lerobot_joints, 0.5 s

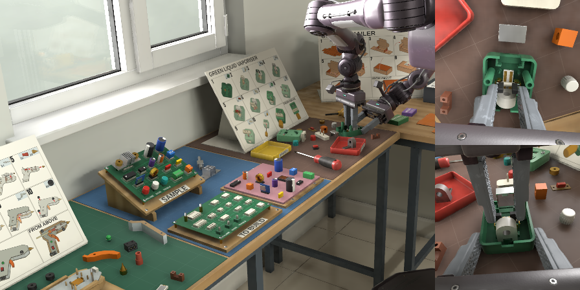R joints 61 48 -121 85 13 27 -125, 451 -84 758, 21 87 -45, 97 -24 -1, 65. L joints 82 -2 -115 70 -62 2 60, 458 -54 781, -1 -3 -100, 97 -24 0, 25. Torso joints 742. Base. Camera -827 1508 1478, 75 -56 -36, -62 -78 -6
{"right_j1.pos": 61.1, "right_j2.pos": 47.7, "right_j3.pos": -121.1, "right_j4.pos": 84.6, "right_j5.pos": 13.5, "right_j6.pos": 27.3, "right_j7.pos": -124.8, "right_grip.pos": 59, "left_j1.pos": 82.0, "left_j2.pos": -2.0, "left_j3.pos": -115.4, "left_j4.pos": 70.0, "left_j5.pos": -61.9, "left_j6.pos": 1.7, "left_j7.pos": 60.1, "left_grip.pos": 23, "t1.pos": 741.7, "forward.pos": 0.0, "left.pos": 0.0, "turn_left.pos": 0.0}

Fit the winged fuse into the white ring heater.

{"right_j1.pos": 60.8, "right_j2.pos": 47.5, "right_j3.pos": -121.2, "right_j4.pos": 84.4, "right_j5.pos": 13.6, "right_j6.pos": 27.2, "right_j7.pos": -125.1, "right_grip.pos": 51, "left_j1.pos": 82.4, "left_j2.pos": -1.9, "left_j3.pos": -115.9, "left_j4.pos": 70.8, "left_j5.pos": -61.3, "left_j6.pos": 1.8, "left_j7.pos": 60.8, "left_grip.pos": 0, "t1.pos": 744.2, "forward.pos": -0.1, "left.pos": 0.0, "turn_left.pos": 0.0}
